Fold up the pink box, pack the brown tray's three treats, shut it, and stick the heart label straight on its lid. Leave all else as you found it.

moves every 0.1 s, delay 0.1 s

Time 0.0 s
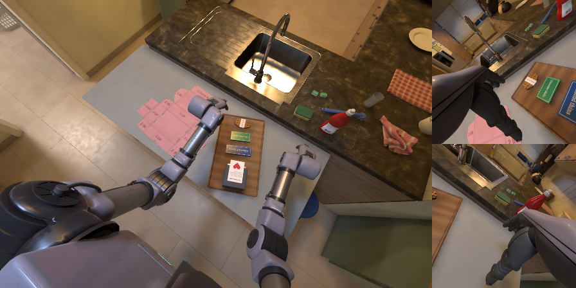C569 R596703311500600500558500582096t515488623i526605624m505606625r484606622l460602603e536638227 L503687359500600500442500418096t515512623i526395624m505394625r484394622l460398603e453647268 E536570

hold
E490497
E464488
E431477
E403468
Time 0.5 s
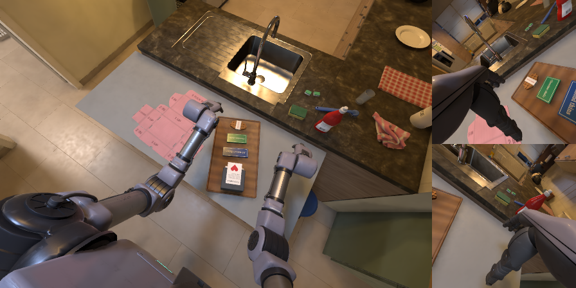C568 R589703318500600500551500586096t515488623i526605624m505606625r484606622l460602603e536639229 L493688359500600500449500414096t515512623i526395624m505394625r484394622l460398603e451647264 E531568

E391464
E400467
E426476
hold
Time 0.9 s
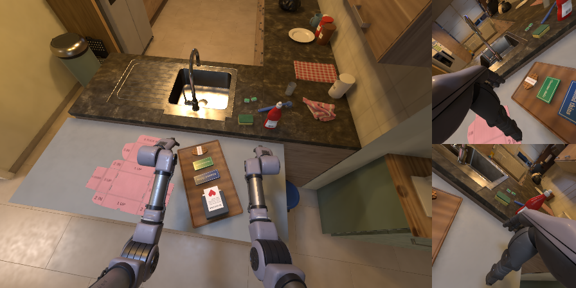C559 R547705345500600500509500600096t515488623i526605624m505606625r484606622l460602603e537641243 L442690342500600500490500400096t515512623i526395624m505394625r484394622l460398603e444649238 E506560

hold
hold
hold
hold
hold
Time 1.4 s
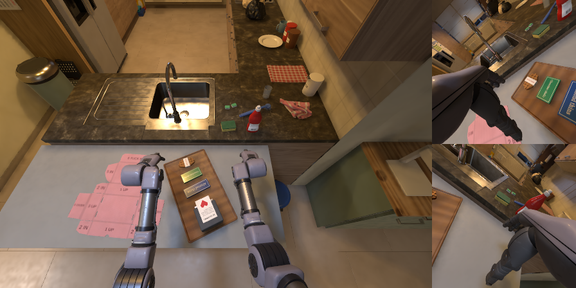C557 R536706349500600500500500600096t515488623i526605624m505606625r484606622l460602603e536641246 L432690335500600500500500400096t515512623i526395624m505394625r484394622l460398603e444650232 E500558

hold
R507490496501495501500 L499493500501507499500
R513479493502490501500 L499485501502515498500
R515475491503488501500 L499482501502518498500
R515475492502488501500 L499482501502518498500
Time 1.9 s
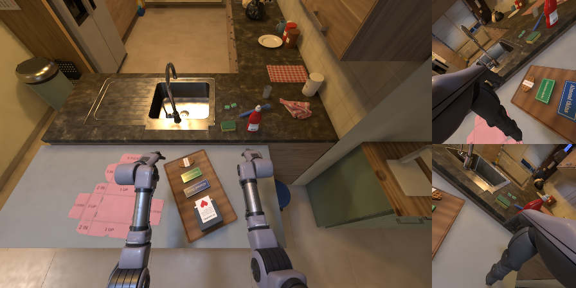C557 R540700347499600502490498599096t515488623i526605624m505606625r484606622l460602603e538643243 L432686335502600502486502401096t515512623i526395624m505394625r484394622l460398603e441650232 E500558

R516475491502487501500 L498482501503518498500
R516475492502488502500 L498482501503517498500
R516476492502488502500 L498482501502517498500
R516476492502488502500 L499482501502517498500
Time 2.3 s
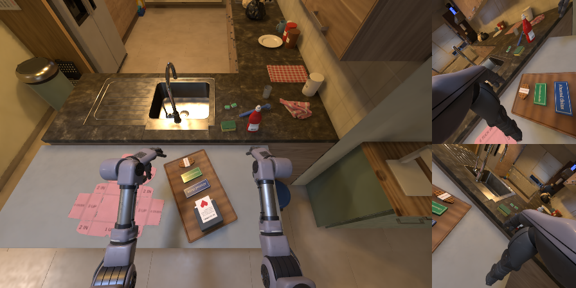C557 R545690344497600505474494596096t515488623i526605624m505606625r484606622l460602603e545646239 L432679335504600505463506407096t515512623i526395624m505394625r484394622l460398603e432648234 E500558

R516475492502488502500 L498482501502517498500
R516475491502488501500 L498482501502517497500
R516475492502488501500 L498483501502518497500
R516475492502488502500 L498482501502518498500
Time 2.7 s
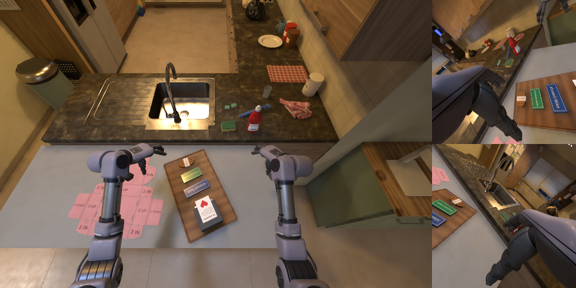C557 R552679340494599508457490590096t515488623i526605624m505606625r484606622l460602603e555648237 L431671336509599506441510420096t515512623i526395624m505394625r484394622l460398603e422644238 E500558

R517475492502488502500 L499482502502517498500
R516476492502488502500 L499483502502517498500
R515476492502488502500 L498483501502517498500
R516475492502488502500 L498483501502517498500
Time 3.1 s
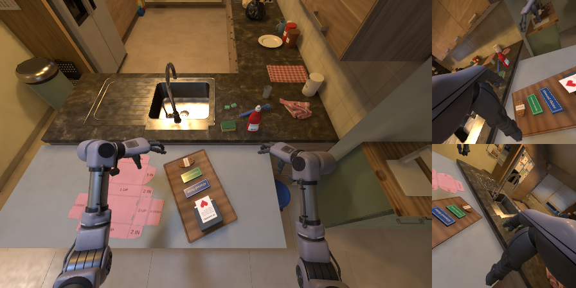C557 R560667336490599511439485578096t515488623i526605624m505606625r484606622l460602603e569647237 L431663337514599507420515442096t515512623i526395624m505394625r484394622l460398603e416639244 E500558

R516475493502489502500 L499483501502517498500
R517475493503488501500 L499482502502517498500
R516476492502488502500 L498482502502517498500
R515478492502489502500 L499484501501516498500
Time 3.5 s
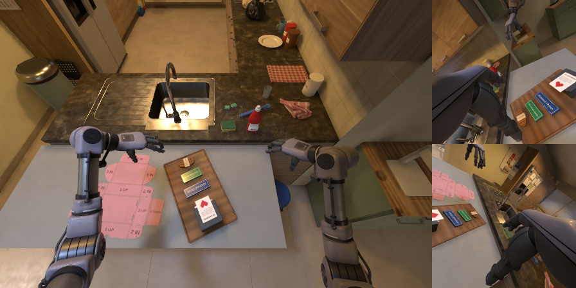C557 R567656333486598512426481565096t515488623i526605624m505606625r484606622l460602603e585642238 L430655337518598506408519466096t515512623i526395624m505394625r484394622l460398603e412633251 E500558

R509486495 L500490501501510499500
R503496499500498501500 L500497500
R500501500
hold
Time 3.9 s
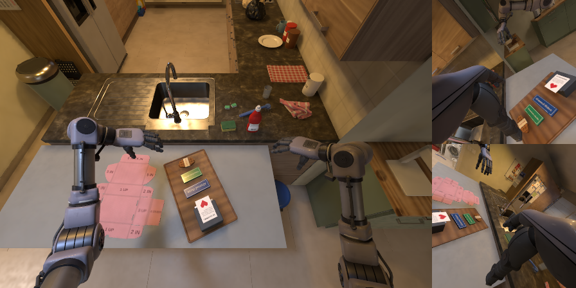C557 R570651331483598512422479558096t515488623i526605624m505606625r484606622l460602603e594638238 L430651337520598505405521478096t515512623i526395624m505394625r484394622l460398603e412629257 E500558

hold
Lt517491502i501493497m500497500
Lt548461497i502480490m500484497r499492498l500498499
Lt558432479i503471482m500471491r498479491l499493496
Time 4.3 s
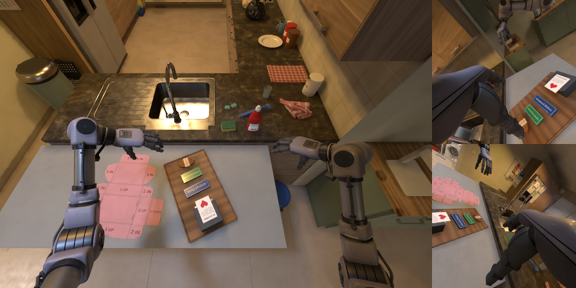C557 R570651331483598512422479558096t515488623i526605624m505606625r484606622l460602603e594638238 L430651337520598505405521478096t527506625i526391623m505391625r484393622l460398603e412629256 E500558

Lt535414459i503470476m500463482r497474486l497487489
Lt496424457i502482483m500472481r497474481l497485487
Lt480454473l497486487
Li500497497m500494493r499491491
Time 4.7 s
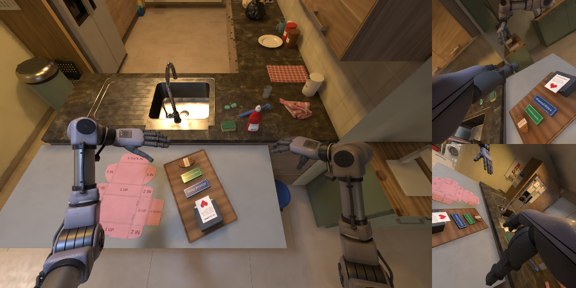C557 R570651331483598512422479558096t515488623i526605624m505606625r484606622l460602603e594638238 L430651337520598505405521478039t572409581i530359599m505351606r481361604l457385593e412629256 E500558

Lt493494497m500497497r500496496
Lt494496498l500498497
Rt517509502i501507497m500503500r500501500
Rt548539497i502520490m500516497r499508497l500502499 Ll500500499
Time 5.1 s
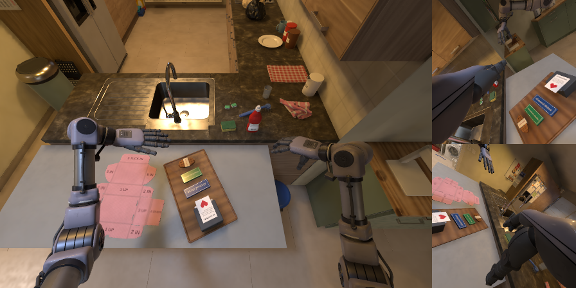C557 R570651331483598512422479558096t516488623i526606624m505606625r484606622l460602603e594638238 L430651337520598505405521478031t558397575i530357597m505346601r480355598l456379587e412629256 E500558

Rt558568479i503529482m500529491r498521491l499507496 Ll500500499
Rt535586459i503530476m500536482r497525487l497513489 Ll500500499
Rt496577457i502518483m500528481r497526482l497515487 Ll500500499
Rm500514489l497514487 Ll499497497
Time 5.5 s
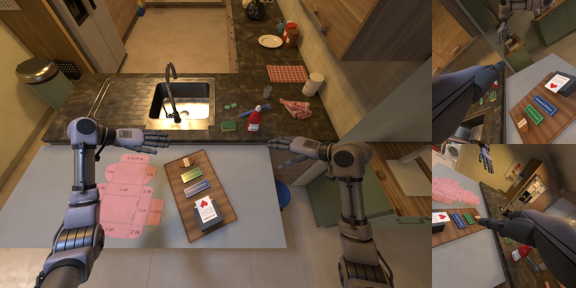C557 R570651331483598512422479559056t581570594i530638603m505643612r481631611l458611597e594638238 L430651337520598505405521478030t556396574i530357597m505346602r480355598l457382590e412629256 E500558

Rt483519490i500503497m500507494r499510490 Ll499496495
Rt490507497
Rt493504498l500502497
Rm500501499 B499503500
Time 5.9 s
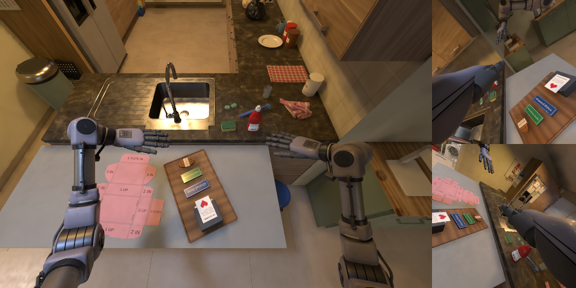C557 R570651331483598512422479558032t559602575i530644597m505654602r480645598l456621587e594638238 L430651337520598505405521478030t556396574i530357597m505346602r480355598l456380589e412629256 E500558

Rm500499500l500500499 B497509499
Rm500499500l500500499 B495516498
Rl500500499 B493522498
Rl500500499 B491528497
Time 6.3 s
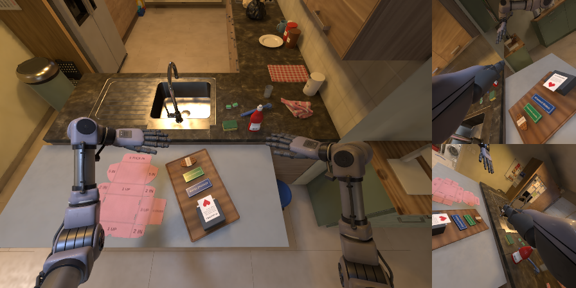C557 R570651331483598512422479558029t555604574i530643597m505653602r480645597l456619590e595638238 L430651337520598505405521478030t556396574i530357597m505346602r480355598l456381589e413629257 E500558

Rl499503497 L499500500 B489533496
Rl499504495 B487539496
B486544496
B485549495
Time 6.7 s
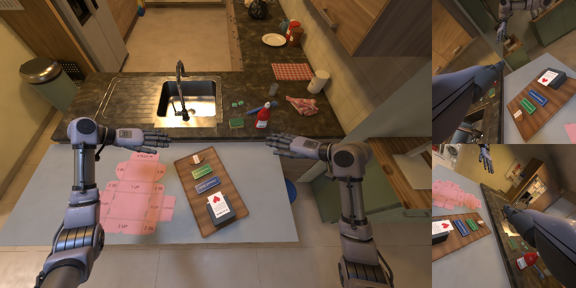C557 R570651331483598512422479558029t555604574i530643597m505653602r480645597l456620588e596638239 L430651337520598505405521478030t556396574i530357597m505346602r480355598l456381589e414629257 E500558

B483553494
B482557494
B481560494
B480562494
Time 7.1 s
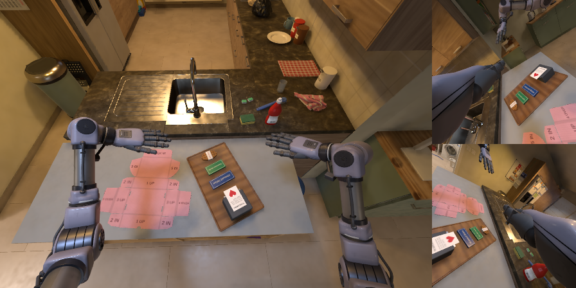C557 R570651331483598512422479558029t555604574i530643597m505653602r480645597l456620589e597638239 L430651337520598505405521478030t556396574i530357597m505346602r480355598l456381589e415629257 E500558

B478566493
B479566493
B478569493
B478569493
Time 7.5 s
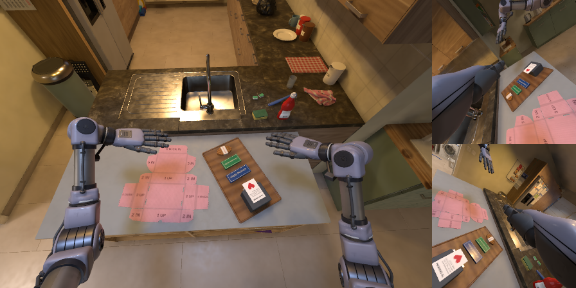C557 R570651331483598512422479558029t555604574i530643597m505653602r480645597l456620589e594638238 L430651337520598505405521478030t556396574i530357597m505346602r480355598l456381589e412629256 E500558

B478570492
B478568493
B479566493
B480564493
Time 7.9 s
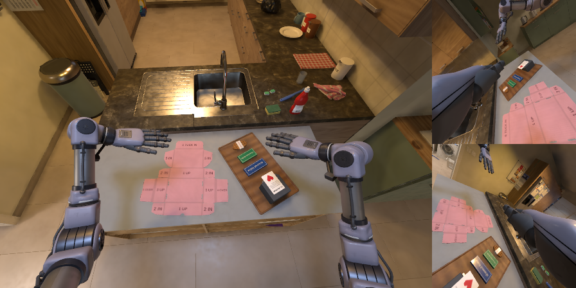C557 R570651331483598512422479558029t555604574i530643597m505653602r480645597l456620589e594638238 L430651337520598505405521478030t556396574i530357597m505346602r480355598l456381589e412629256 E500558

B480562493
B481560494
B482556495
B483552495
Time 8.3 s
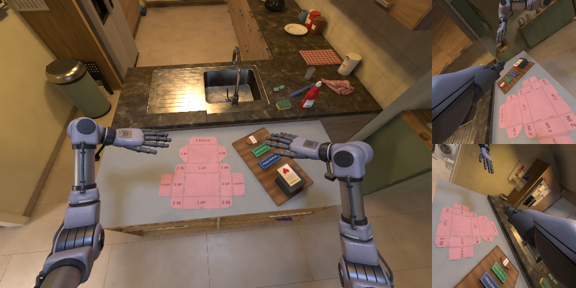C557 R570652331483598512422479559029t555604574i530643597m505653602r480645597l456620589e597638239 L430651337520598505405521478030t556396574i530357597m505346602r480355598l456381589e415629257 E500558

B485547495
B487542495
B488537496
B489532497
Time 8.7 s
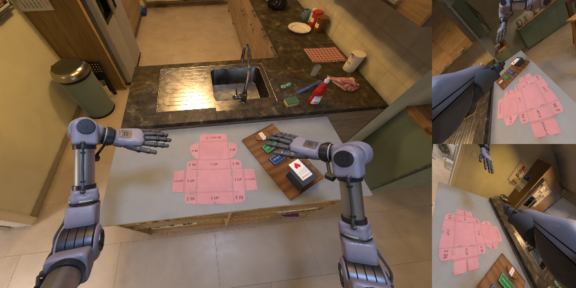C557 R570651331483598512422479558029t555604574i530643597m505653602r480645597l456620588e596638239 L430651337520598505405521478030t556396574i530357597m505346602r480355598l456381589e414629257 E500558

B491526497
B494520498
B496513499
B498507499
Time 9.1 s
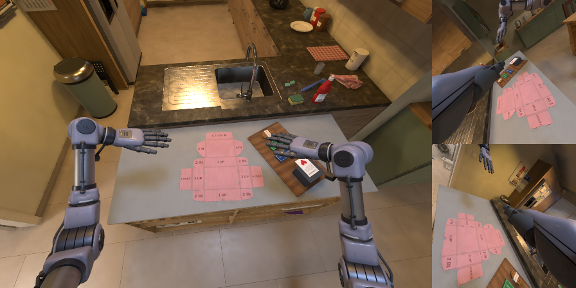C557 R570651331483598512422479559029t555604574i530643597m505653602r480645597l456620588e595638238 L430651337520598505405521478030t556396574i530357597m505346602r480355598l456381589e413629257 E500558

hold
hold
hold
hold
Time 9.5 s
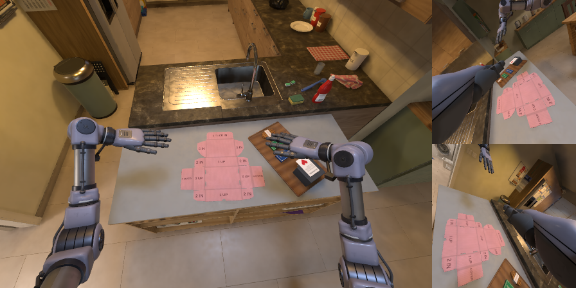C557 R570651331483598512422479558029t555604574i530643597m505653602r480645597l456620588e594638238 L430651337520598505405521478030t556396574i530357597m505346602r480355598l456381589e412629256 E500558

hold
R500502500 L500502500
R500506500e500506500 L500506500e500506500
R500510500e500511500 L500510500e500511500
R500514500e500515500 L500514500e500515500
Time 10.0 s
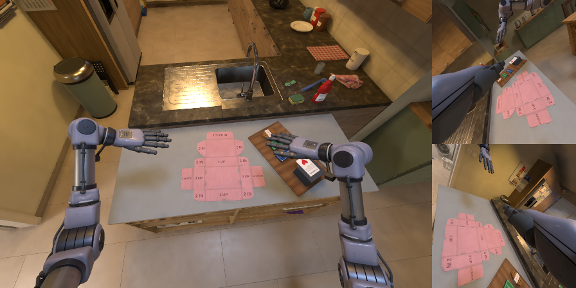C557 R570652331483598512422479559029t555604574i530643597m505653602r480645597l456620588e594637238 L430652337520598505405521478030t556396574i530357597m505346602r480355598l456381589e412628256 E500558

R500517500e500518500 L500517500e500518500
R500522500e500521500 L500522500e500521500
R500525500e499522499 L500525500e501522499
R500524500e499521499 L500524500e501521499
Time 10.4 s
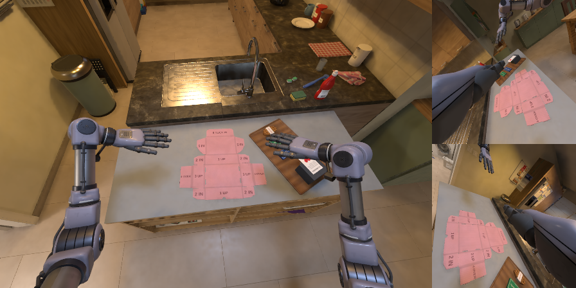C557 R570652331483598512422479558029t555604574i530643597m505653602r480645597l456620588e594637238 L430652337520598505405521478030t556396574i530357597m505346602r480355598l456381589e412628256 E500558

R500523500e499521499 L500523500e500521499
R500521500l500499500e500520500 L500521500e500520500
R500520500e500520500 L500520500e500520500
R500519500e501520500 L500518500e500520500
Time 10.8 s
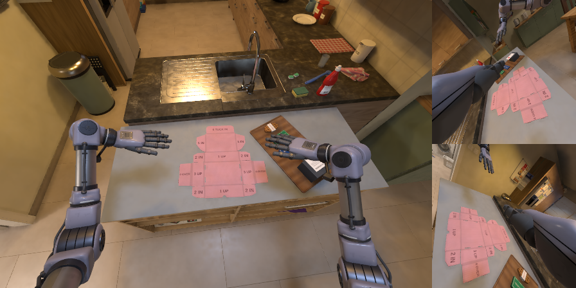C557 R570653331483598512422479558029t555604574i530643597m505653602r480645597l456619589e593637237 L430653337520598505405521478030t556396574i530357597m505346602r480355598l456381589e412628256 E500558

R500519500l499504495e501520500 L500519500e500520500
R500519500e500520500 L500519500e500520500
R500520500e500520500 L500521500e500520500
R500520500e500520500 L500521500e500521500
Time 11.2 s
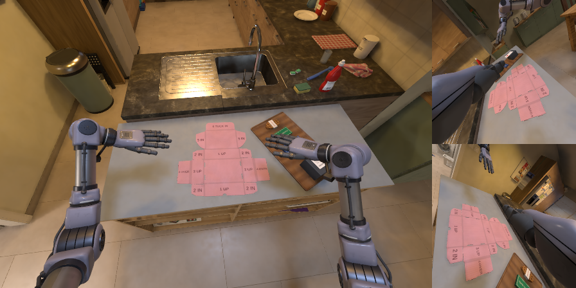C557 R570653331483598512422479558029t555604574i530643597m505653602r480645597l456619589e593637237 L430653337520598505405521478030t556396574i530357597m505346602r480355598l456381589e412628256 E500558

R500519500e500520500 L500519500e500520500
R500520500e500520500 L500520500e500520500
R500521500e500520500 L500520500e500521500
R500520500e500520500 L500519500e500520500
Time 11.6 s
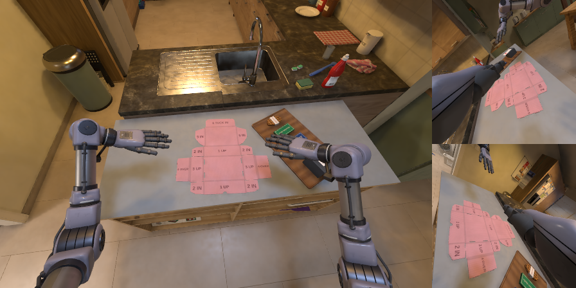C557 R570653331483598512422479558029t555604574i530643597m505653602r480645597l456620588e593638237 L430653337520598505405521478030t556396574i530357597m505346602r480355598l456381589e412629256 E500558

R500520500e500520500 L500520500e500520500
R500520500e500520500 L500520500e500521500
R500521499e500521500 L500521499e500521500
R500521500e500521500 L500521500e500521500
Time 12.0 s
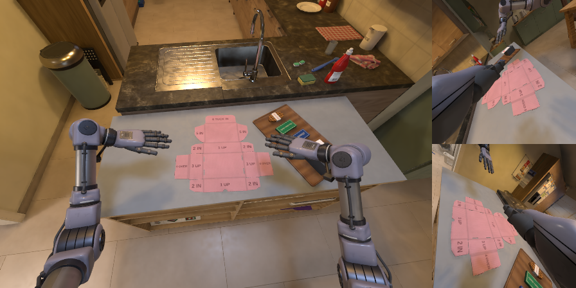C557 R570653331483598512422479558029t555604574i530643597m505653602r480645597l456620588e593637237 L430653337520598505405521478030t556396574i530357597m505346602r480355598l456381589e412628256 E500558

R500521500e500521500 L500521500e500521500
R500520500e500520500 L500520500e500520500
R500520500e500520500 L500520500e500520500
R500519500e500520500 L500519500e500520500
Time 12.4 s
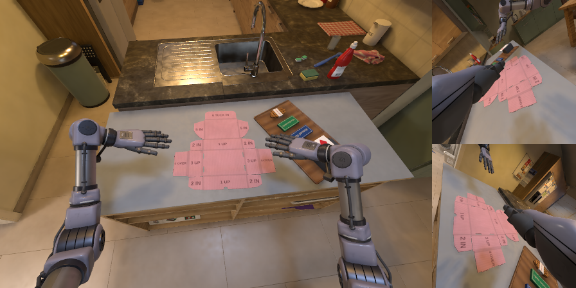C557 R570653331483598512422479558029t555604574i530643597m505653602r480645597l456620588e593638237 L430653337520598505405521478030t556396574i530357597m505346602r480355598l456381589e412629256 E500558

R500519500e500520500 L500519500e500520500
R500520500e500520500 L500520500e500520500
R500520500e500520500 L500521500e500520500
R500519500e500520500 L500520500e500520500
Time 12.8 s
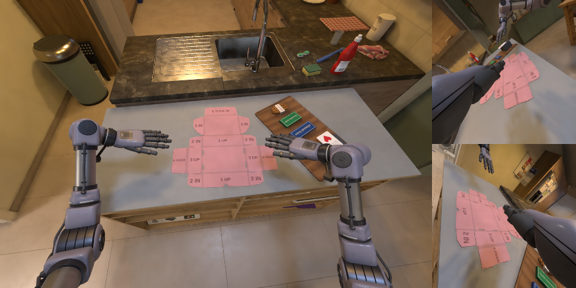C557 R570653331483598512422479558029t555604574i530643597m505653602r480645597l456620588e593638237 L430653337520598505405521478030t556396574i530357597m505346602r480355598l456381589e412629256 E500558

R500518500e501520501 L500518500e500520500
R500516500e501520501 L500515500e499520501
R500511500e502515501 L500511500e499515501
R500507500e501509501 L500508500e500509501
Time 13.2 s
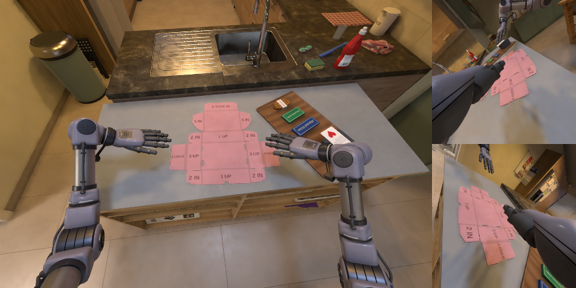C557 R570652331483598512422479559029t555604574i530643597m505653602r480645597l456620588e594638238 L430652337520598505405521478030t556396574i530357597m505346602r480355598l456381589e412629256 E500558

R500504501
hold
R500501500
hold
Rl500499500 L500501500
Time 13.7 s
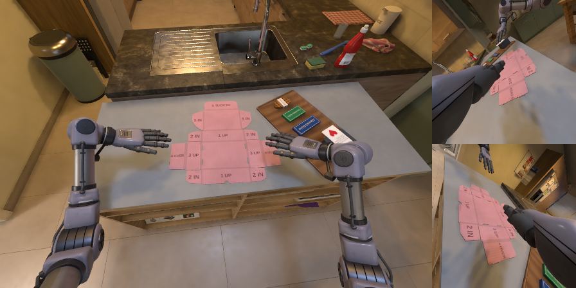C557 R570652331483598512422479558029t555604574i530643597m505653602r480645597l456620588e594638238 L430651337520598505405521478030t556396574i530357597m505346602r480355598l456381589e412629256 E500558

R500501500 L500502501
R502515506l500499500 L502516506
R505534513l499504495 L505534511
R506543517 L507544514
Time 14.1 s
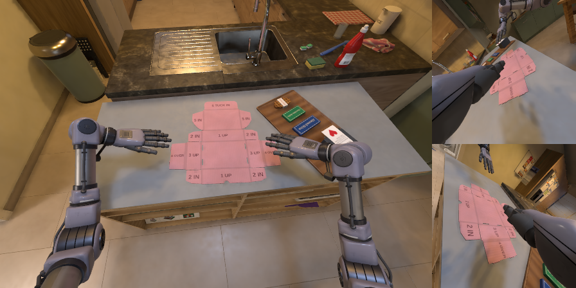C557 R570652331483598513422479558029t555604574i530643597m505653602r480645597l457618591e593638238 L430652338520598505405521478030t556396574i530357597m505346602r480355598l456381589e413629257 E500558

R506545518 L506546515
R504542515 L505542513
R503537511 L504536510
R502528506 L502528505
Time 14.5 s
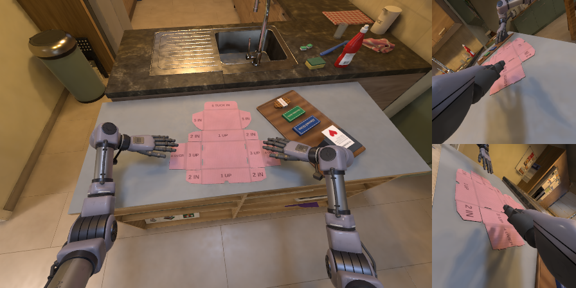C557 R572673339483598512422479558029t555604574i530643597m505653602r480645597l456619589e587639243 L433673344521598505405521478030t556396574i530357597m505346602r480355598l456381589e420627263 E500558

R502522503 L500522502
R500517500 L500517501
R499516499 L500516500
R500511499 L500510500500500500500
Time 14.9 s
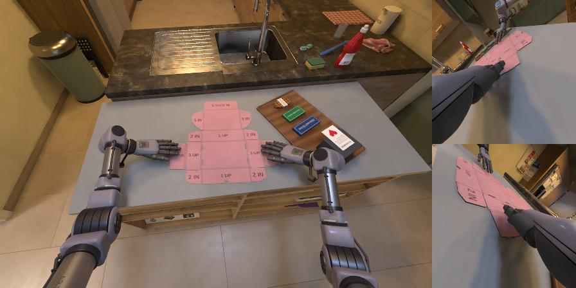C557 R573682341483598512422479558029t555604574i530643597m505653602r480645597l456620589e584639245 L433683346520598505405521478030t556396574i530357597m505346602r480355598l456381589e423624267 E500558

R501506499i500497503m500499502 Li500503503m500503503
Rm500499502 L501505499i500503503m500504505r500501501
Ri500498502m500498503 Li500502502
R500504498i500499501m500496505 L500504498i500502501r500502502
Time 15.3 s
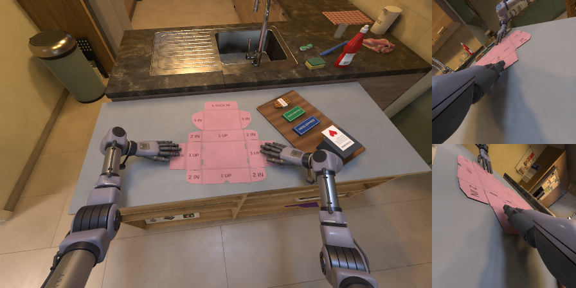C557 R573685341481597514422477558031t555604574i530644596m505656599r480646596l456620589e584639244 L433685346522597506405523478032t556396574i530355595m505344598r480354596l456381589e422622268 E500558

R498504491 L497505489i500503502m500505506
R495504481498500498500i500498502r500498502 L494505477498499503500i500503503m500506507r500503503
R493505471498499498500m500495506 L491506464498498503500i499504505
R492505466498498498500i500498502r500498502 L490506456m500507508
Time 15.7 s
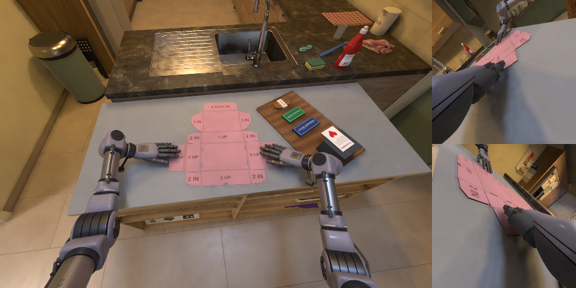C557 R572685338482597514422477558031t555604574i530644595m505656599r480646596l456620588e585641240 L433685342522597506405523478031t556396574i530356595m505344599r480354596l456381589e421628261 E500558

R492505464i500497503m500494507r500497503 L491506453498499502500i500503503
R493505463498498499500 L492506452498499502500i500503503m500508509r500503504
R495505462497497499500 L493506451498499503500i500503504m500508509
R496505462497497498500i500497503m500493508r500497503 L494506451498499503500m500509510
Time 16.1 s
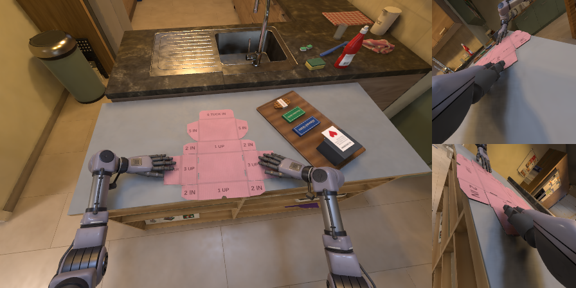C557 R569685325481597515421476557031t555604574i530644596m505656599r480645596l456620588e587645226 L429685325522597507406523474031t556396574i530356595m505344599r480354596l456381589e412639240 E500558

R497505463498497498500r500497504 L496506454
R498505464498497498500m500492508 L497506456498499503500m500510511r500504504
R500505468497497498500i500498503m500492508 L499506461
R500505473m500492509 L499506466498500503500m500511511
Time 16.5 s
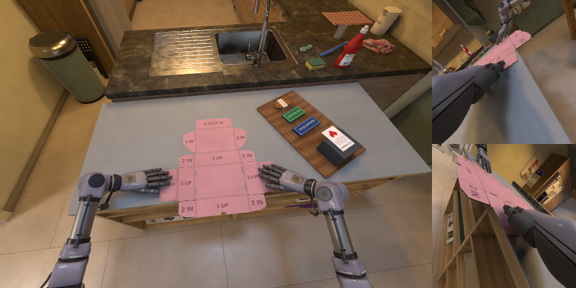C557 R567685312481597514419476554030t555604574i530643596m505655600r480645597l456620588e593646213 L428685308522597508407524471031t556396574i530356596m505345599r480355597l456380589e403642220 E500558

R501505481 L499506476i500503504r500504504
Ri500497504m500491510 Lm500511511
Lr500504505
Li500502503m500512512
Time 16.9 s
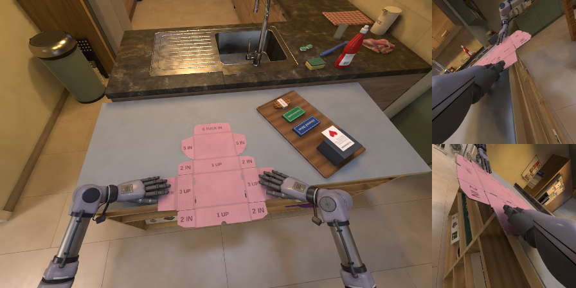C557 R567685306480597514419476553031t555604574i530644596m505655600r480645597l456620588e596644207 L428685301523597508408524470031t556396574i530356597m505345600r480355597l456380589e398640212 E500558

R501504494i500498503m500490510r500497503 L499505493i500502502
R497492491498498497500i500498502 L500495494m500512512
R491478486498497498500m500490510 L500483496i500502503m500512512
R479479480499497499500r500500499 L499481507499501502500i500501501m500510510r500501501
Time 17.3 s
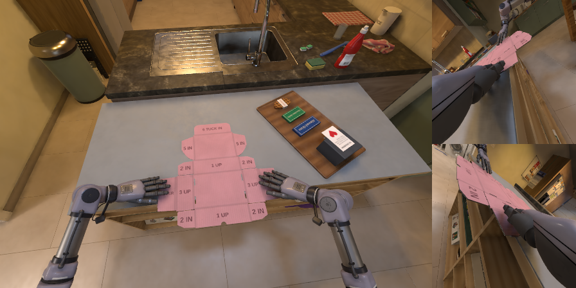C557 R567685305480597513419476553029t555604574i530643598m505653602r480644598l456620588e596644207 L428685300523597508408524470030t556396574i530357597m505346601r480356599l456380588e397640211 E500558

R468491475500496500500i500501498m500504497r500502498 L500487522500500500500i500499499m500508506r500497497
R461500472500495502500i500502498m500508493l500499500 L501494530500500498500i500498498m500493493r500497496
R461502470500494502500m500506493r500502499 L501499531500500498500r500498497
R462502470501495502500m500503496 L501501531501500498500m500490490
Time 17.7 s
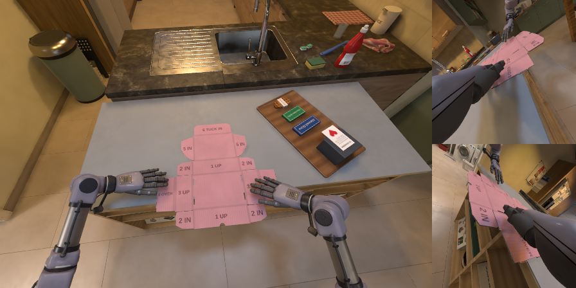C557 R554678294479597512415476548028t555604574i530642598m505651606r480644598l456620589e589647199 L428678308523597507408524471024t556396574i530357598m505357612r480356599l456380588e399640220 E500558

R462503471501495502500m500502497l499504495 L501501532501500497500m500495495
R465506473500495502500m500503496 L500501532501500497500
R471508478500496502500m500503496 L500501532502500498500
R483510486 L501502532502499498500
